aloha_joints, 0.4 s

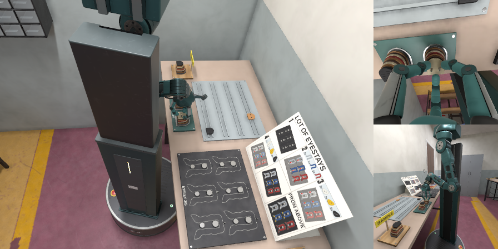R joints 95 -24 139 40 -101 115, 136 -163 65, 0 0 -100, -96 30 0, 27, tips 0 -20 152, 19 11 152, -20 12 153. Torso joints 776. Base. Camera -618 -240 979, 60 4 -80, 19 -98 10
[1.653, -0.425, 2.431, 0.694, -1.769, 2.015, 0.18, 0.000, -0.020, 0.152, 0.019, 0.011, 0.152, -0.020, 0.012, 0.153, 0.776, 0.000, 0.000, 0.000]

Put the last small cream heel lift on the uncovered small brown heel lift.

[1.655, -0.426, 2.434, 0.695, -1.771, 2.015, 0.26, 0.000, -0.030, 0.152, 0.026, 0.015, 0.152, -0.025, 0.015, 0.152, 0.776, 0.000, 0.000, 0.000]
